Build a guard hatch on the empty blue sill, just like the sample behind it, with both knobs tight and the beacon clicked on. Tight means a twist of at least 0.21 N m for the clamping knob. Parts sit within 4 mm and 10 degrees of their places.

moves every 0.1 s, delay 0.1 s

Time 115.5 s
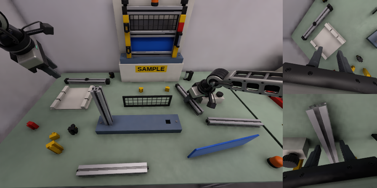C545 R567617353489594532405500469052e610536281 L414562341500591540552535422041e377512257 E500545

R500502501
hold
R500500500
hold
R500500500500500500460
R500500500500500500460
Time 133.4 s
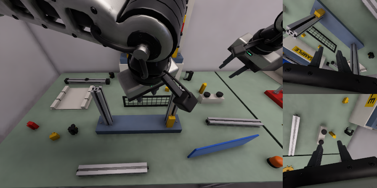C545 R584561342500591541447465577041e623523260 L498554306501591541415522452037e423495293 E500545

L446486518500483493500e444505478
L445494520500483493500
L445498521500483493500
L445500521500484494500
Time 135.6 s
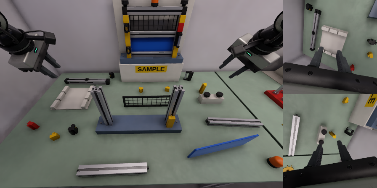C545 R584562342500591541447465578041e623523260 L414562341500591541502541409037e375521258 E500545

B500500523
R499500501 L498500499 B500500539
B500500552
B500500562
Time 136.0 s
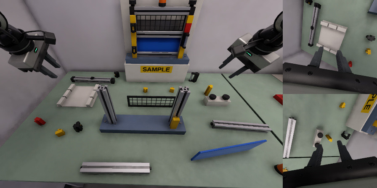C545 R584562342500591541447465577041e622523263 L413562341500591541502541409037e374521255 E500545

R499500500 B500500568
B500500569
L499500499 B500500566
B500500559
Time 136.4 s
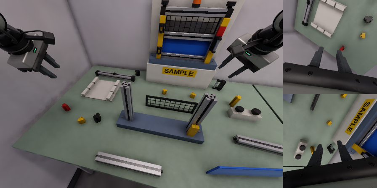C545 R583562342500591540447465578041e622523264 L414562341500591541502541409037e374521255 E500545

L500500500 B500500549
L501500501 B500500535
R501500500 B500500519
R502500499 L502500501
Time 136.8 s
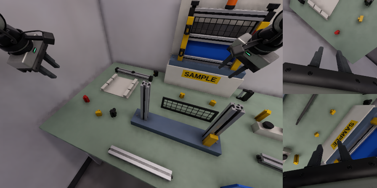C545 R583562342500591540447466578041e623523261 L414562341500591541502541409037e375521258 E500545

hold
hold
hold
hold
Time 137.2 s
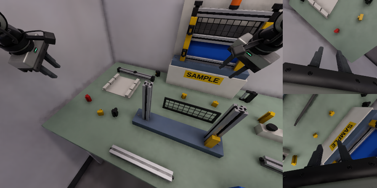C545 R584562342500591541447465578041e623523260 L414562341500591541502541409037e375521258 E500545

E492500
E469500
E440500
E420500
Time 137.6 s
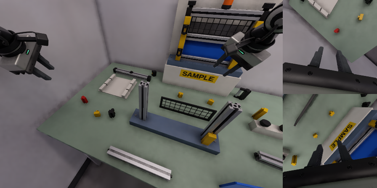C545 R571562350495591540439465572041e619523273 L402562332496591540511541409037e373521245 E494545

E422500
E445500
hold
hold
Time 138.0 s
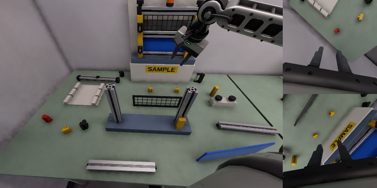C545 R537562365485591538423465553041e604523303 L379562303486591538534541415037e373521212 E479545

hold
hold
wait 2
R499484504502501501500 L510511499498510504511
R497468509503502502500 L520522498496520509500
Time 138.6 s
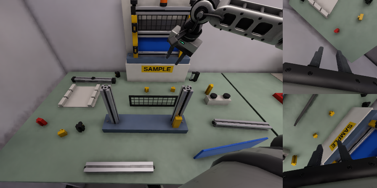C545 R534561366484591538422465552041e602522305 L378562300485591538535541416040e373521209 E478545

R495461511503502503500 L526530498495527512500
R496464511503502503500 L530534498495530513500
R498476507503502501500 L532536497494531514500
R499489503 L531535496494532514500
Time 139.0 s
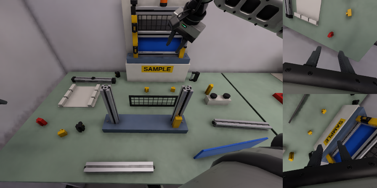C545 R533547370482589542425460552041e599519307 L388574299484591537497537407048e373523211 E478545

L531535497493532514500e501502518
L531535497493532514500
L532535497493532513500
L531535496493531513500
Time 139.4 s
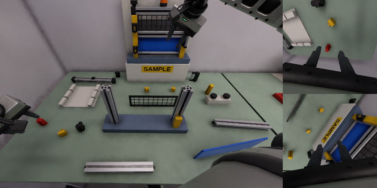C545 R532544370483588543425459552041e598518307 L403591298481591536441519421048e374526221 E478545

L527532497494528512500
L523526498495523510500
L515516499496515506500
L506507499498507503500
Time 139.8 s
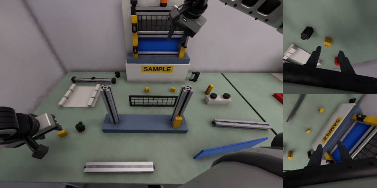C545 R532544370483588543425460552041e598518307 L413603297480591536416503446048e375528230 E478545

L501502500
hold
hold
L497511505e500502503
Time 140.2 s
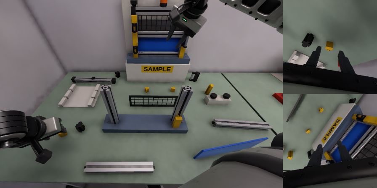C545 R532544370483588543425459552041e598518307 L415605297480591535412500452048e376529232 E478545

L495523509500500499500e502508508
L494528511500500499500e504510510
L495524510
L497516506
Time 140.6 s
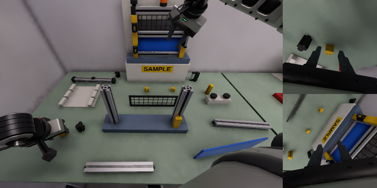C545 R533544370483588543425460552041e598518307 L413614300481592535412500452048e377532236 E478545

L498508503
hold
hold
hold
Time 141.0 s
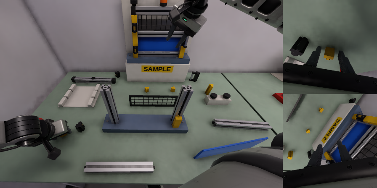C545 R532544370483588543425459552041e598518307 L412617302481592536412500452048e378533236 E478545

L500500500500500500460
L500500500500500500460
L500500500500500500470
hold
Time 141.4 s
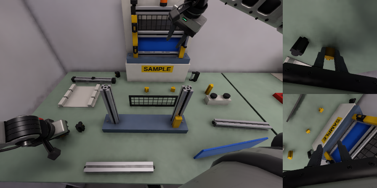C545 R532544370482588543425459552041e598518307 L412617302481592536412500452025e378534236 E478545

L501492500
L501478500
L507464501500502499500
L517455503500505499500
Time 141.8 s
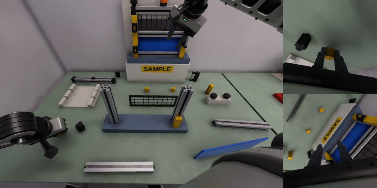C545 R532544370483588543425459552041e598518307 L414608302482592536412501453025e377530235 E478545

L525450504499508500500
L529448503499509500500
L530447503499510500500e508470509
L530447504499510500500
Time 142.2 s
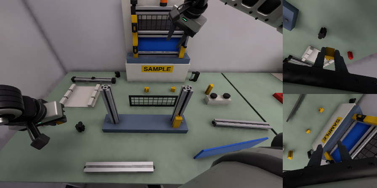C545 R532544370483588543425460552041e598518307 L425586303487592537407501464025e379519237 E478545

L530447504500510500500
L530448504500510500500
L532449504500510500500
L535451505500510500500
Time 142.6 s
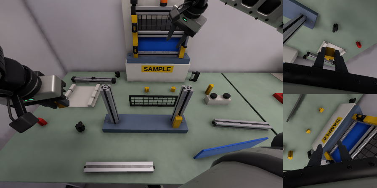C545 R532544370483588543425460552041e598518307 L439563305492592539402501479025e384507242 E478545

L542460506500510500500e522474519
L551472506500511500500e529477526
L553485507501511500500e531484529
L549497506501509500500e530491528
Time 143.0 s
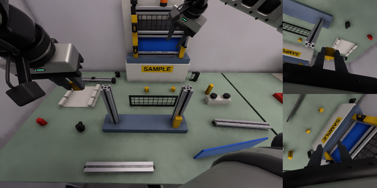C545 R532544370483588543425460552041e598518307 L459550307498592540400500495025e396498252 E478545

L536502504501506499500e523495521
L519502502
L506501501
hold
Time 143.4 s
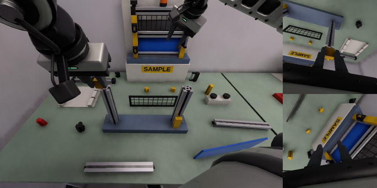C545 R532544370482588543425459552041e598518307 L469551308501592540400501500025e402496258 E478545

hold
hold
L500507500500501501500
L500513500
L500513500
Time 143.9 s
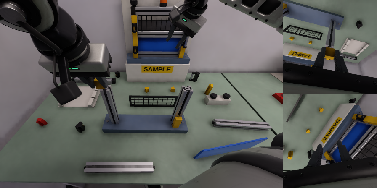C545 R532544370483588543425459552041e598518307 L469552309501591540400500501025e402497259 E478545

L500510500
L500508500
L500508500
hold
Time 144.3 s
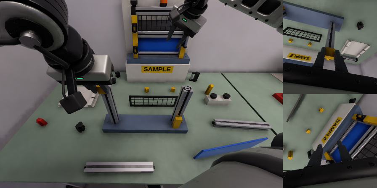C545 R532544370483588543425459552041e598518307 L469557309501591540400500501025e402499260 E478545

hold
hold
L500514500
L500529500
